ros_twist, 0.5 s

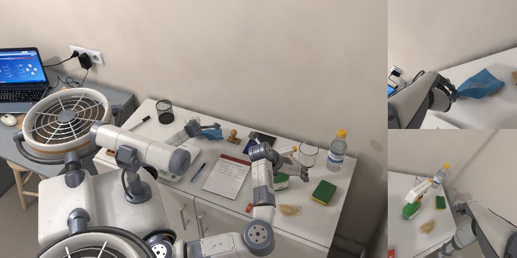R 531 9 232, 0 0 -100, 100 0 0, 96, tips 15 -12 123, 21 106 124, 4 106 125, -13 107 122, -28 104 102. L 347 521 45, 3 20 -98, -21 -96 -20, 0, tips 16 -47 121, 21 -58 126, 3 -48 121, -10 -43 56, -22 -42 51. Camera 95 -703 1303, 14 70 -70, 95 -29 -10

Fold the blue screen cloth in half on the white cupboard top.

right_twist: {linear: {x: 0.000, y: 0.000, z: 0.000}, angular: {x: 0.00, y: 0.00, z: 0.00}}
right_gripper: {position: 0.096}
right_thumb: {thumb_x: 0.000, thumb_y: 0.000, thumb_z: 0.000}
right_index: {index_x: 0.000, index_y: 0.000, index_z: 0.000}
right_middle: {middle_x: 0.000, middle_y: 0.000, middle_z: 0.000}
right_ring: {ring_x: 0.000, ring_y: 0.000, ring_z: 0.000}
right_little: {little_x: 0.000, little_y: 0.000, little_z: 0.000}
left_twist: {linear: {x: 0.009, y: 0.031, z: 0.035}, angular: {x: 0.24, y: -0.08, z: -0.24}}
left_gripper: {position: 0.000}
left_thumb: {thumb_x: 0.000, thumb_y: 0.000, thumb_z: 0.000}
left_index: {index_x: 0.000, index_y: 0.000, index_z: 0.000}
left_middle: {middle_x: 0.000, middle_y: 0.000, middle_z: 0.000}
left_ring: {ring_x: 0.000, ring_y: 0.000, ring_z: 0.000}
left_little: {little_x: 0.000, little_y: 0.000, little_z: 0.000}
